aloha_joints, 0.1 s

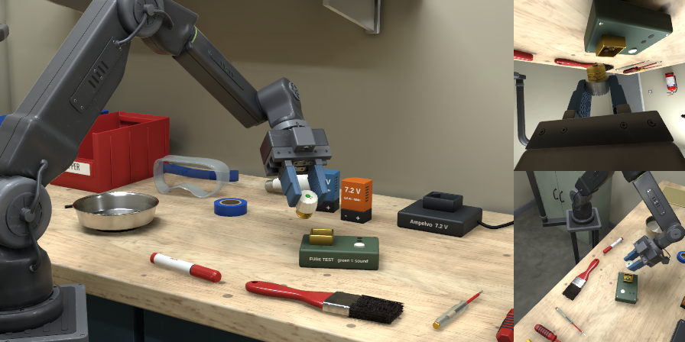R joints -38 37 91 -37 82 -44, 433 147 106, 6 -71 -70, 99 11 -3, 32. Camera 92 -1075 440, 21 95 -23, 98 -21 0
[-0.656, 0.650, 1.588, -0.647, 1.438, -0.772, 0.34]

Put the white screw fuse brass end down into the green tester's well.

[-0.671, 0.711, 1.573, -0.773, 1.498, -0.756, 0.25]
